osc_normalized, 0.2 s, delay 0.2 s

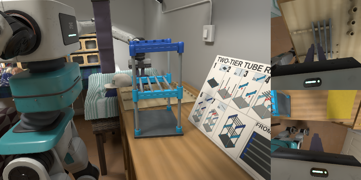R 299 -366 341, 0 -1 -100, 0 -100 1, 0. L 408 378 63, -1 0 -100, 99 10 -1, 15. Base. Camera 333 -706 406, 4 95 -32, 100 -6 -6

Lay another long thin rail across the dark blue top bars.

[0.000, 0.000, 0.000, 0.000, 0.000, 0.000, 0.99, -0.001, 0.001, -0.017, -0.002, -0.009, 0.010, 0.76, 0.000, 0.000, 0.000]
